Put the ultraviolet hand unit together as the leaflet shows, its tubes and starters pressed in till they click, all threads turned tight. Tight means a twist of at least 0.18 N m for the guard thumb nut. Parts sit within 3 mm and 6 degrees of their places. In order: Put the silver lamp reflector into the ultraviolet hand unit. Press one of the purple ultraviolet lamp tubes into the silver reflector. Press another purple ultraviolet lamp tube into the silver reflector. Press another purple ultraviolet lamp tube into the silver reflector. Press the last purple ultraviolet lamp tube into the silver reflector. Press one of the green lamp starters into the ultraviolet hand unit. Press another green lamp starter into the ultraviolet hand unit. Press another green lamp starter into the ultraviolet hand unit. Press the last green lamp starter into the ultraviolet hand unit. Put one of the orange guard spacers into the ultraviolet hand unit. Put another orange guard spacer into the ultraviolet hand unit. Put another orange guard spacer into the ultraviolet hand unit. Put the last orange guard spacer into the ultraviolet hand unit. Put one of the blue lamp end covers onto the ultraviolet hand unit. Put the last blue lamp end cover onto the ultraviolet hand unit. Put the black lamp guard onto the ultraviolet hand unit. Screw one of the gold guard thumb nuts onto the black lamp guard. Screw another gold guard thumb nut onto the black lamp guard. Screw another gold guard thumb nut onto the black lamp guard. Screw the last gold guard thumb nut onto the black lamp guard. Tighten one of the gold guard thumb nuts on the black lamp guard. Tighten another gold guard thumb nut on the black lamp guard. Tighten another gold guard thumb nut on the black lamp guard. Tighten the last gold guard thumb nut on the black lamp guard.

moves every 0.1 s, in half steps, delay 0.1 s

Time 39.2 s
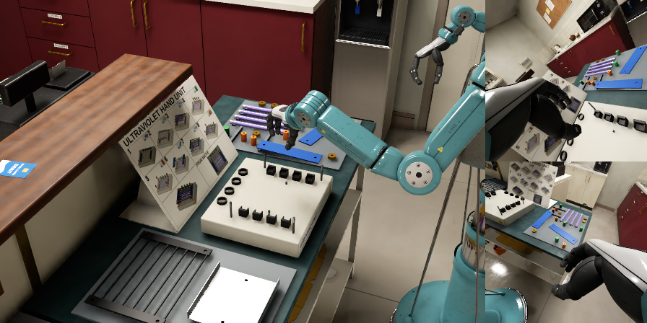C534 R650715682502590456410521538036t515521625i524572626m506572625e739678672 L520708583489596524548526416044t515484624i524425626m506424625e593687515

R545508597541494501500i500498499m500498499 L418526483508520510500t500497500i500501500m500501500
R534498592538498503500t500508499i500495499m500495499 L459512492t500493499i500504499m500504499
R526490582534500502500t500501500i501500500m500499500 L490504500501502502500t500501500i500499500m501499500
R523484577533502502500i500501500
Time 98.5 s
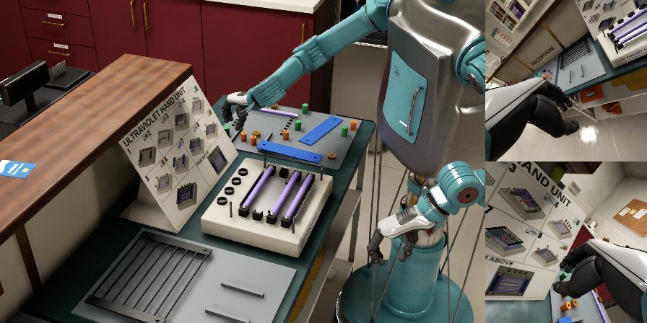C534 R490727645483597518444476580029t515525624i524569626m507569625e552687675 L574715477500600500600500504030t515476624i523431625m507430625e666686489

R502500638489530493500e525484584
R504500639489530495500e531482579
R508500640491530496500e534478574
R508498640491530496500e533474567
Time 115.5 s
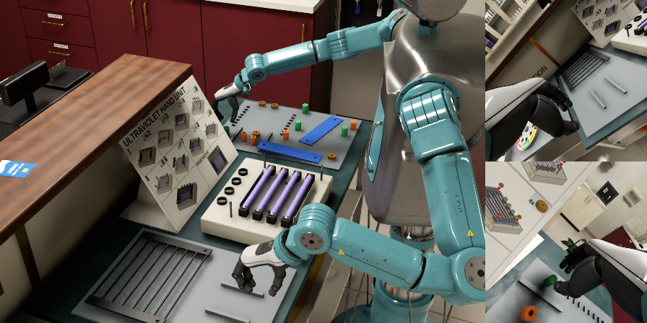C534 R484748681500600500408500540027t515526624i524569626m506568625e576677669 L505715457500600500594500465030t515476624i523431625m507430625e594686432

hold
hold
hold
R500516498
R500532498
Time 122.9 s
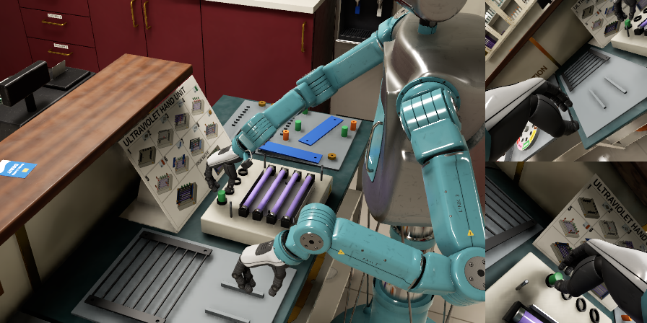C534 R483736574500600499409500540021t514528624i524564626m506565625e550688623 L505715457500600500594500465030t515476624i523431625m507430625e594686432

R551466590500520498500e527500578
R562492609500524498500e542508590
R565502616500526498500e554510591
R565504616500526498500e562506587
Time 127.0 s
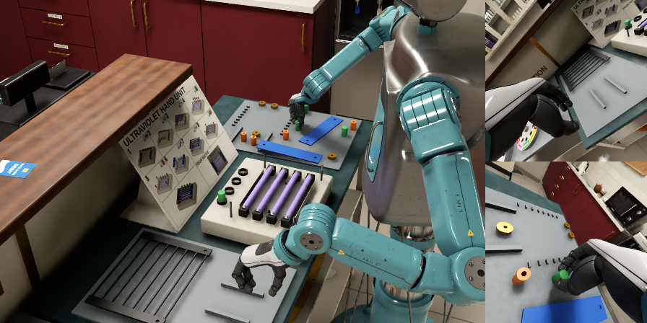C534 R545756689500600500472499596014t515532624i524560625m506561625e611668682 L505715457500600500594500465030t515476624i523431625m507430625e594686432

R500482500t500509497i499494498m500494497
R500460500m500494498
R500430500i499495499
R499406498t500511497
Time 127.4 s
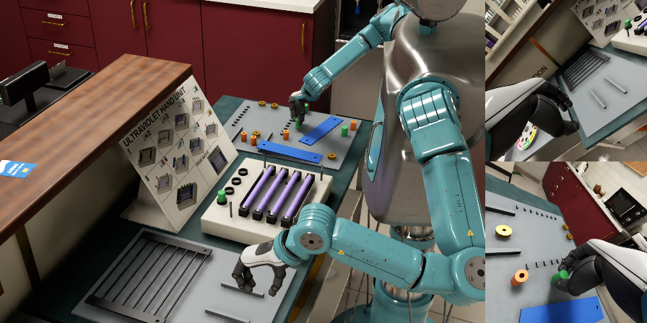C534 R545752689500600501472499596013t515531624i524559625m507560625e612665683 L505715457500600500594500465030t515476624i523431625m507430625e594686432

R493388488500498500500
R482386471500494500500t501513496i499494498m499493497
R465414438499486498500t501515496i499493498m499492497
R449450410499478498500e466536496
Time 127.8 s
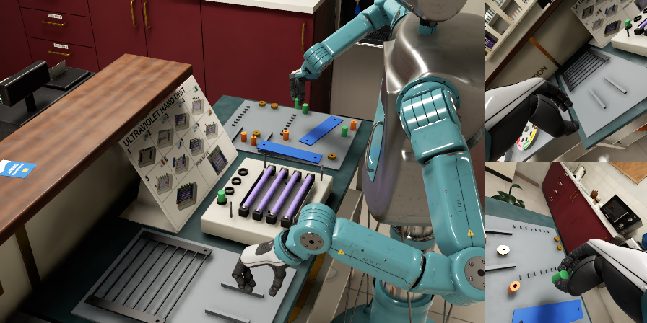C534 R544730686499600501470499595013t515531624i524559625m506561625e614653686 L505715457500600500594500465030t515476624i523431625m507430625e594686432

R439478393500474500500e446572485
R434492388500472500500t501511497i499495498m500493497e434586474
R435500384500472500500t500508498i499496499m500495498e426588464
R435502384500472500500t500507498i499497499e419578458
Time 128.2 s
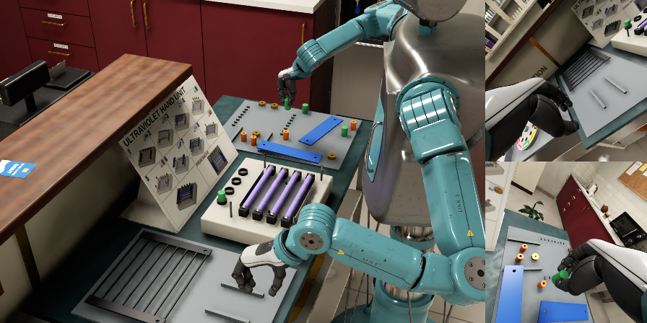C534 R532723665500600501454500589013t515532624i524559625m506561626e604665683 L505715457500600500594500465030t515476624i523431625m507430625e594686432

R435502386500472500500t500506498m500496498
R435502386498472500500i499497499
R436500386498472500500
R436500386500472500500t501509498
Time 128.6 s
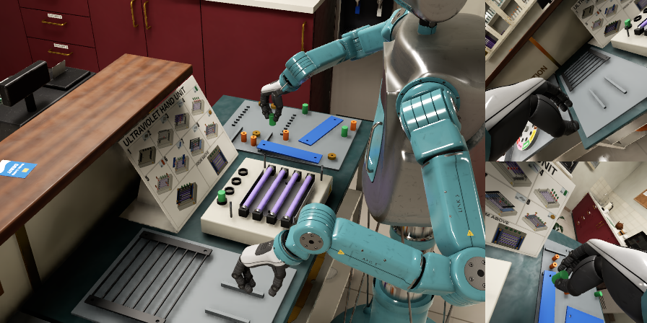C534 R520723644500600501439500579014t515531624i524559625m506560625e587680673 L505715457500600500594500465030t515476624i523431625m507430625e594686432

R436500386500472502500i499496499m500495499e419524434
R436500386500472502500t501511497m500494498e422514432
R436500388498472501500t501512497i499495498e427510427
R436500386498472500500i499494498e432506422
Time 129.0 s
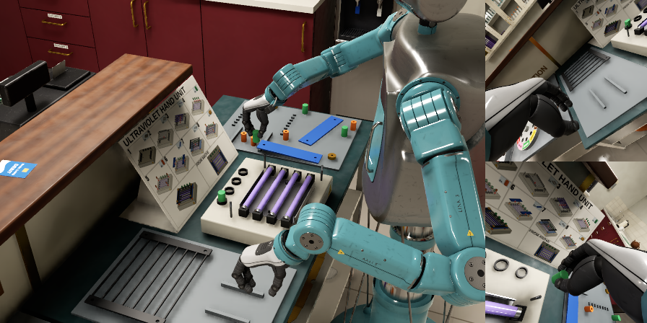C534 R505723617500600501423500563014t515531624i524560626m506561626e570686658 L505715457500600500594500465030t515476624i523431625m507430625e594686432

R436500386500472500500t500511497e434500421
R438504391500472502500t500510497i499495498e443496421
R449526410500478502500e462502434
R464550436500484502500t500509498i499496499e482510446
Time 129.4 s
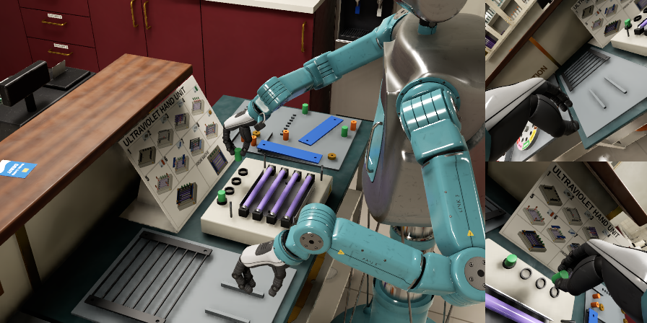C534 R492724593500600500411500546013t515532624i524559625m506561626e556686641 L505715457500600500594500465030t515476624i523431625m507430625e594686432

R481568467e501518469
R494568490t501510497
R502546500498500500500t501509497
R501518502t500507498i499497499m500496498
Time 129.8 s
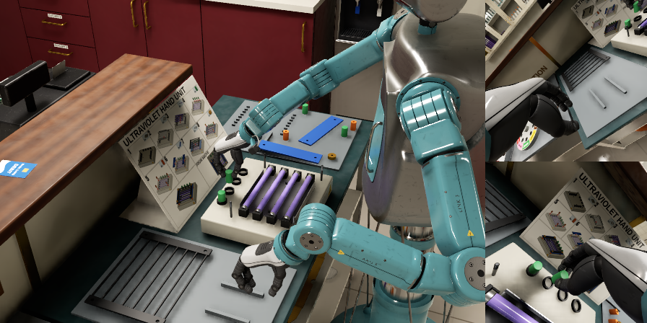C534 R487735584500600501408500540013t515531624i524559626m506560626e554689633 L505715457500600500594500465030t515476624i523431625m507430625e594686432

Rt500505499i500498499
Rt500506499
Rt500507498i500497499
Rt500508498i499497499
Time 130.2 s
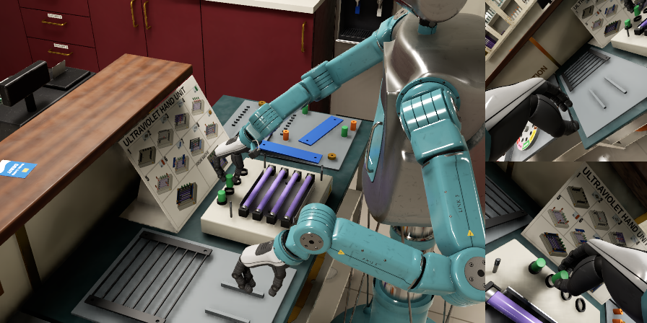C534 R487738584500600500408500540014t515530624i524559625m507560625e555690633 L505715457500600500594500465030t515476624i523431625m507430625e594686432

hold
Rt500508498
hold
R500508500t501513496i499495498m499493497
R498518501t501516495i499493498m499492497
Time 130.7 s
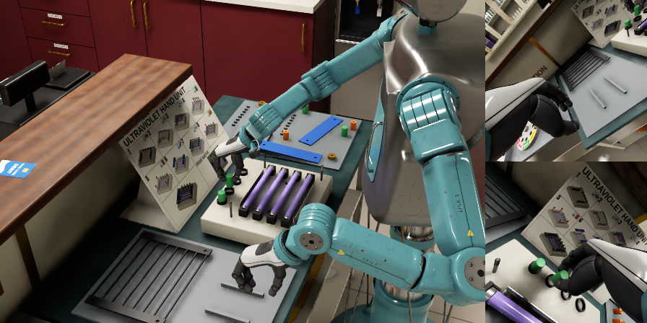C534 R487738584500600500408500540014t515531624i524559625m507560625e555690633 L505715457500600500594500465030t515476624i523431625m507430625e594686432

R498526501
R498526500t501516495i499492498m500491496
R500524500
R502522500
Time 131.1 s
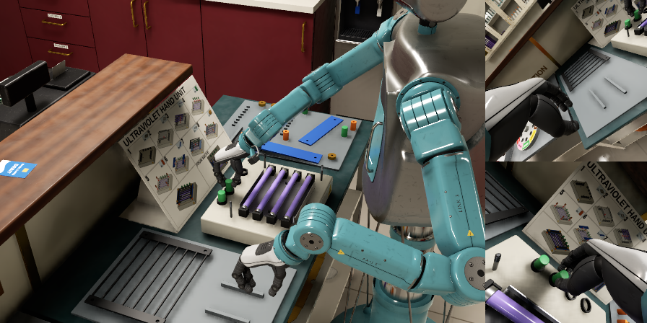C534 R487743585500600500408500540012t515532624i524559625m506560625e556691632 L505715457500600500594500465030t515476624i523431625m507430625e594686432

R506524501
R506532501t501518494i498493497
R507536504t501520493i498492497m499490496
R507536504t502521492i498491496
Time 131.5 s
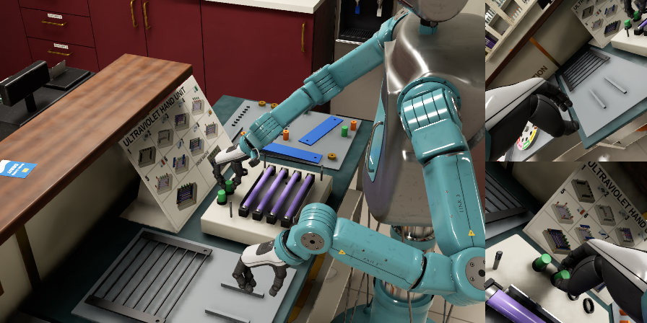C534 R487744584499600500408499540012t515532624i524558625m506560624e557692632 L506715457500600500594500465030t515476624i523431625m507430625e594686432

R507536504t503525491i498489496m499488496
Rt503527490m500487495
Rt504529488i497488495m500486494
R507534504
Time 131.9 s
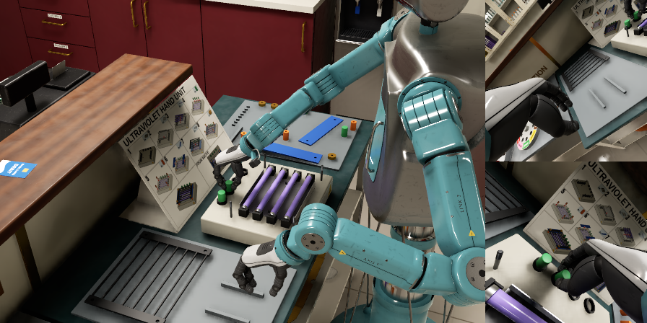C534 R487744584498600500408499540011t515532623i524557625m506560624e557692632 L506715457500600500594500465030t515476624i523431625m507430625e594686432

Rt504528489
R507532504t503526490i498489496m499487495
R503520503t503523492i498490497m499488496
R501508502t503521493i499491497m499489496
R500500502t503519494i499492497m500490496
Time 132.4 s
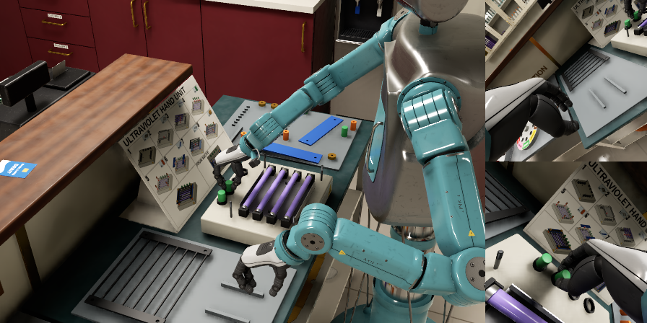C534 R487744584499600500408499540011t515532623i524558625m506560625e557692632 L505715457500600500594500465030t515476624i523431625m507430625e594686432

R501494502t502517495i499493497m500491497
R501494502t502515496i498494498m500492498
R500494502t501511497i498496499m500494498
Rt501510497
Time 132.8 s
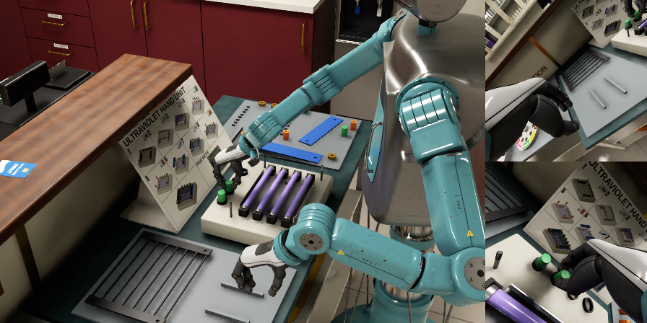C534 R487744584500600500408500540012t515532624i524558625m506561626e556692632 L505715457500600500594500465030t515476624i523431625m507430625e594686432

Rt500509498
Rt500507498i499496499m499495498
Rt500504499i500498499m500497499
R500498500t500501500i500501500m501500500
Rt500499500m500501500
R500500500i500502500m500502500
R500486500t500498500i500502500m500502500e494492507
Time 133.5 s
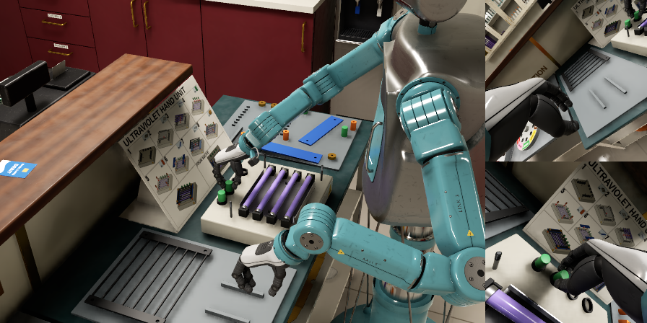C534 R487743585500600500408500540016t516530625i524560626m507562626e556692632 L505715457500600500594500465030t515476624i523431625m507430625e594686432

R500462500i500503500m500503500e489484512
R508436508500494500500t500496500i500505500m500505500e495478530
R525422524500482500500i500506500m500505500e507474557
R548434548500462500500
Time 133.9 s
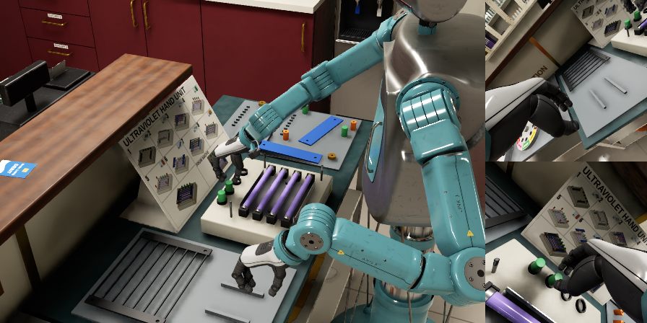C534 R487736585500600500408500539021t515528625i524564626m507565626e555689634 L505715457500600500594500465030t515476624i523431625m507430625e594686432

R575466573500442500500
R594492590500428498500
R601500594500424498500
R601502594499422498500
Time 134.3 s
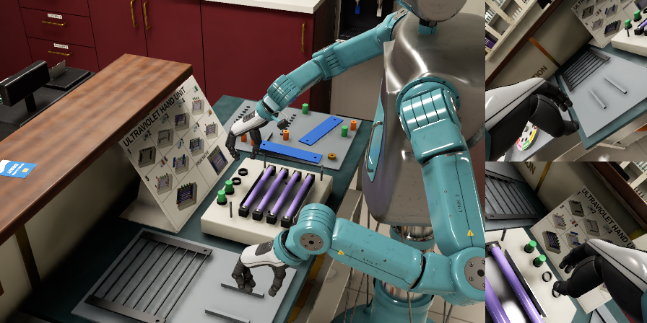C534 R501727599499600500400499502027t515526625i524568626m507569626e568683659 L505715457500600500594500465030t515476624i523431625m507430625e594686432

R602502592499422498500
R594502588499428498500
R584502579499436498500e586406553
R575500573498440500500
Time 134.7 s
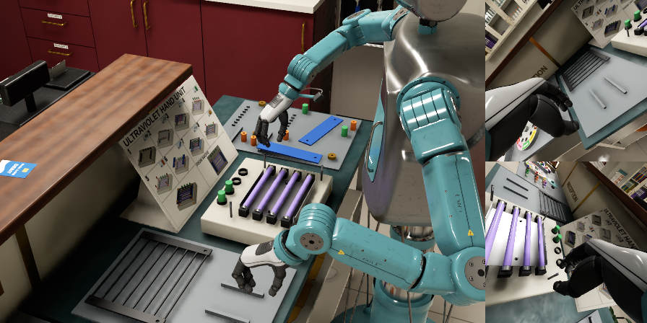C534 R522727618500600501413501450028t515526625i524568626m507569626e592666681 L505715457500600500594500465030t515476624i523431625m507430625e594686432

R569500572500444500500
R569500572500444500500
R573502575500442500500
R582502581499436498500
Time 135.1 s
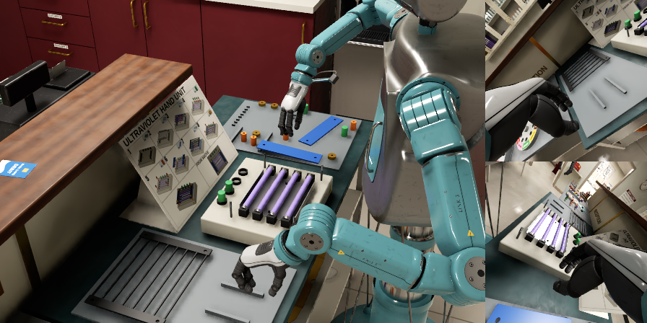C534 R537727632500600501441501419028t515526625i524568626m507569626e606652686 L505715457500600500594500465030t515476624i523431625m507430625e594686432

R588502587499430498500
R594500590498426500500
R597500593500424500500
R599502595500424500500
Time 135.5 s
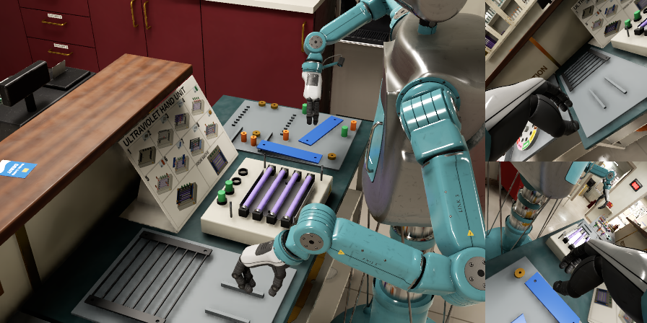C534 R555727650500600500485500401028t515526625i524568626m507569626e616646687 L505715457500600500594500465030t515476624i523431625m507430625e594686432

R599504595500424498500
R593514592500426498500
R585530584500434498500
R562558560501452496500
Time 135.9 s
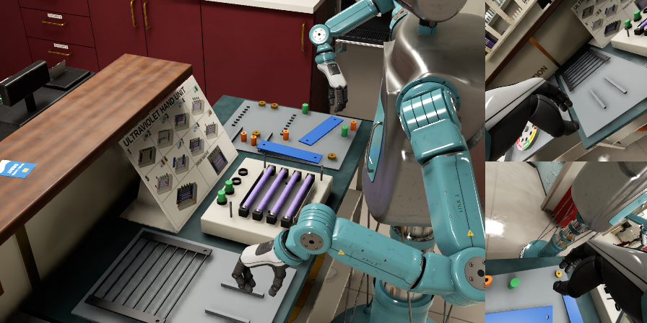C534 R574728669499600500538500408028t515526625i524568626m507569626e620642686 L505715457500600500594500465030t515476624i523431625m507430625e594686432

R539580536502470499500
R517588516502486499500
R507578506
R501548502
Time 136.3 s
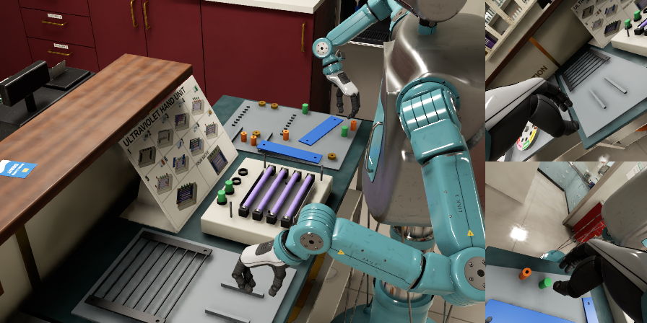C534 R583742677500600499559500420028t515526625i524568626m507569626e616647686 L505715457500600500594500465030t515476624i523431625m507430625e594686432

hold
hold
hold
hold
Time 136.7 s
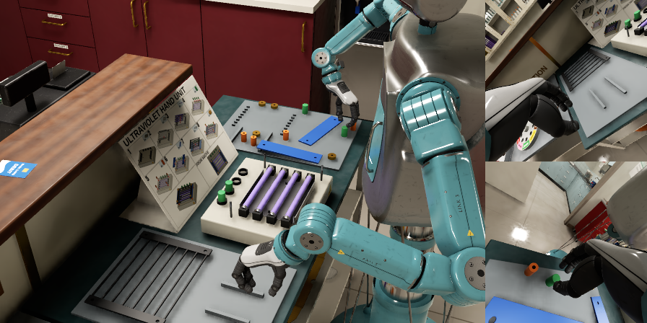C534 R584748678500600500559500420028t515526625i524568626m507569626e614651686 L505715457500600500594500465030t515476624i523431625m507430625e594686432

R500516500
R500532500
R500536500
R500532500t500505500i500496500m500496500
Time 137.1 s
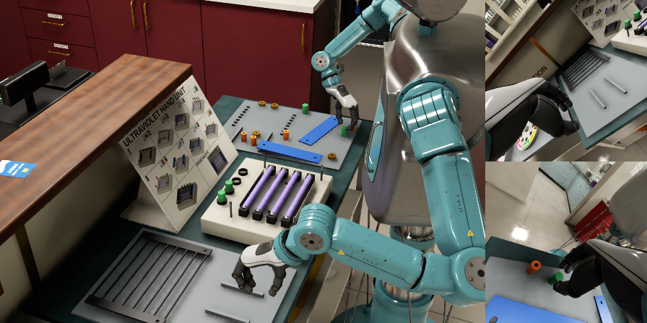C534 R584752678500600500559500420028t515526625i524568626m507569626e613653686 L505715457500600500594500465030t515476624i523431625m507430625e594686432

R500520500t500507500i500494500m500494500
Ri500494500m500494500
Rt500502499i499498499m500498499
Rt500506498i499496499m499496498
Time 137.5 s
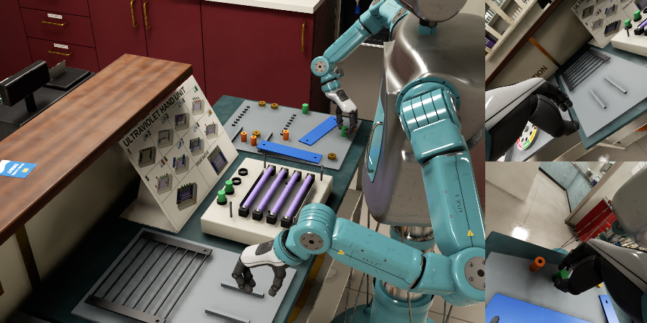C534 R584756678500600500559500420017t515531625i524563626m507563626e611656686 L505715457500600500594500465030t515476624i523431625m507430625e594686432

Rt501512496i499494498m499494497
R500496500t501516495i499492498m499492497
R500480500
R500460500
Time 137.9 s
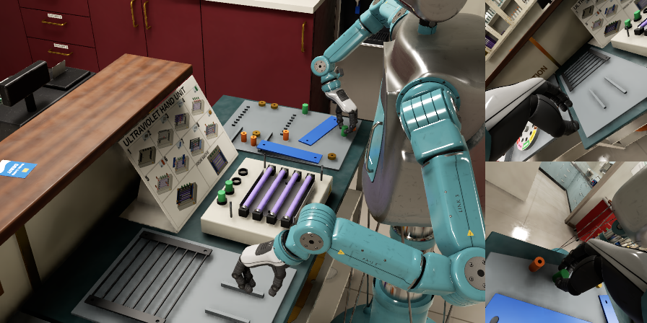C534 R584755678500600500559500420013t516533624i524561625m506562625e611655686 L505715457500600500594500465030t515476624i523431625m507430625e594686432

R500428500
R499402498
R488386489500508500500
R471388475500516500500
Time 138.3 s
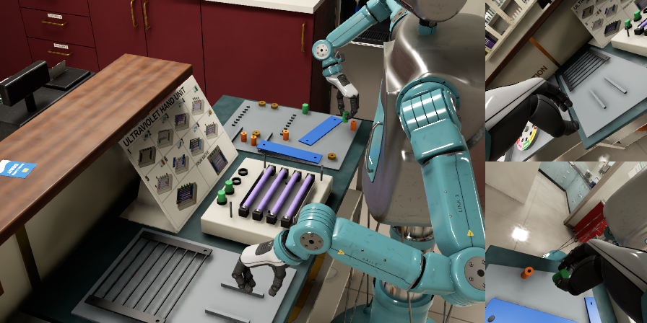C534 R583739677500600501559501419013t516533624i524561625m506562625e617647686 L505715457500600500594500465030t515476624i523431625m507430625e594686432

R442416449498532500500
R419452427498546500500
R405480416498556500500
R399494412498558501500
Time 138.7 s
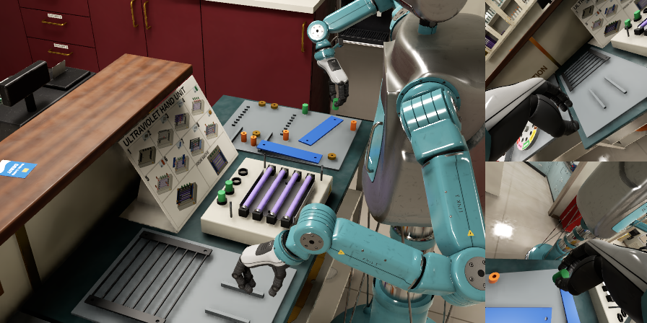C534 R570724666500600501537501407013t516533624i524561625m506562625e620642686 L505715457500600500594500465030t515476624i523431625m507430625e594686432

R400500411500558502500
R398500410500558500500
R398500412500558502500e451532499
R398500412498558501500e443528497
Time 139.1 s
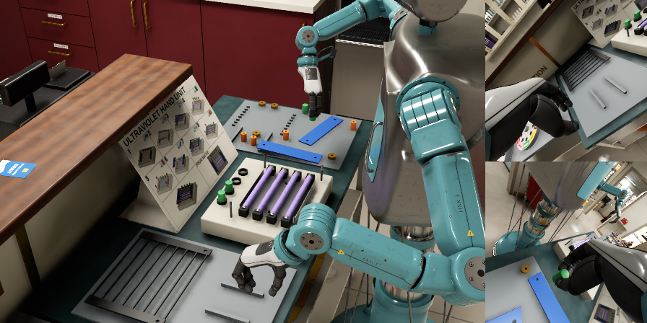C534 R550723647501600501496501400013t516533624i524561625m506562625e612648687 L505715457500600500594500465030t515476624i523431625m507430625e594686432

R398500410500558502500t500513496m500494498
R398502410500558502500
R398500410500558502500
R398500410500560502500
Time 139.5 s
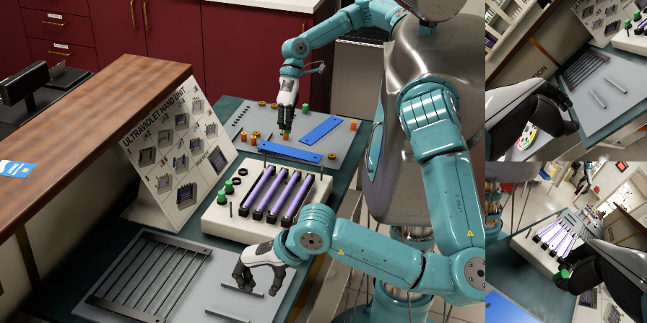C534 R529723629501600501456501410013t515533624i524561625m506562625e599655685 L505715457500600500594500465030t515476624i523431625m507430625e594686432

R398500410500560502500
R398502410500558502500
R398502410500558502500
R401504413501556502500
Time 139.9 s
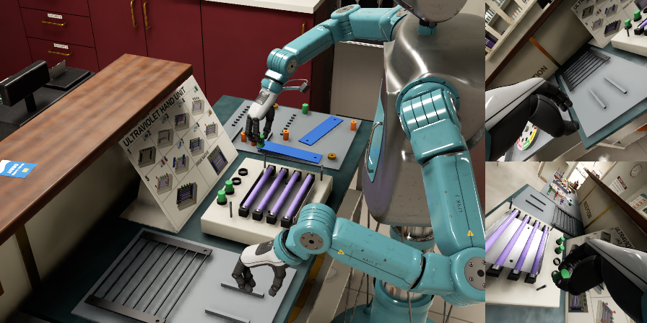C534 R508723610502600500423501436013t515533624i524561625m506562625e580663678 L505715457500600500594500465030t515476624i523431625m507430625e594686432

R417526427501548504500
R439552446501536502500
R468570472501520502500
R488570491
